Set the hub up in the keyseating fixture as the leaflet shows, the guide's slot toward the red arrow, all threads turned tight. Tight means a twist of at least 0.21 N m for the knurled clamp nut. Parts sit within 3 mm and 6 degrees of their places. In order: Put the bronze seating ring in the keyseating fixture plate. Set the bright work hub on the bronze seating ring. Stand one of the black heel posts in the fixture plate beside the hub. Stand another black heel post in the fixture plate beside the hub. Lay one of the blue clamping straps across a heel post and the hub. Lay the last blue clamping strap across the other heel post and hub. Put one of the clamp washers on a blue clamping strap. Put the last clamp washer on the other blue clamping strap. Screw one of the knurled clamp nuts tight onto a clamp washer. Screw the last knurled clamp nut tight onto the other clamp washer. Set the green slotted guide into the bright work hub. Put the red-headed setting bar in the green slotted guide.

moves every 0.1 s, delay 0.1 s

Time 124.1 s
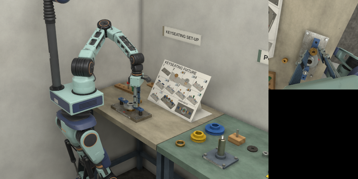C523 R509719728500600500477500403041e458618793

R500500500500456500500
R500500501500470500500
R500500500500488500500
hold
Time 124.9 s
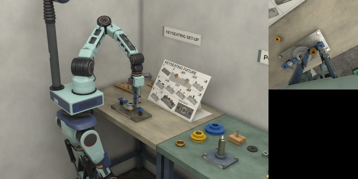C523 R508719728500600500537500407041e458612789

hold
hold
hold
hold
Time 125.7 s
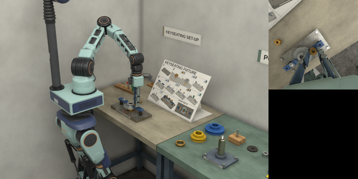C523 R508719727500600500517500401031e458614790

R500500500500517500500
R500500500500509500500
hold
hold
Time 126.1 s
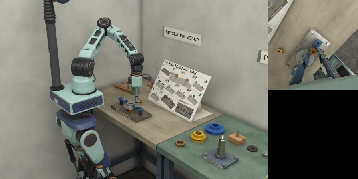C523 R508719727500600500501500400031e458615791

R500500500500500500510
R500500499500500500509
hold
hold
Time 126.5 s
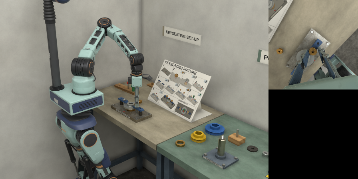C523 R508719727500600500501500400040e458615791

R500500501
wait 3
R500500500500500500478
hold
hold
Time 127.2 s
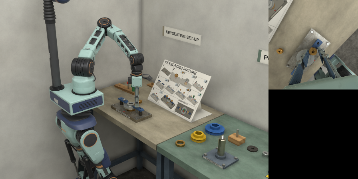C523 R508719728500600500501500400031e458615791

hold
hold
hold
R500500500500501500500
R500500500500502500500
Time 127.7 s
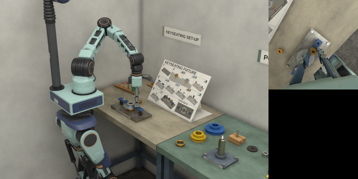C523 R508719728500600500501500400030e458615791

R500500500500504500500
R501500499500504500500e501504502
R501500499500503500500e501504502
R500500499500503500500
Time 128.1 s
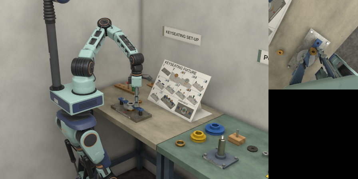C523 R508719728500600500496500400030e458616791

hold
R500500499500502500500
R500500499500503500500
hold
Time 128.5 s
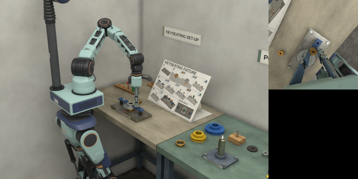C523 R508719728500600501494501400030e458616791

R500500500500502500500
R501500499500503500500
hold
R500500499499502500500
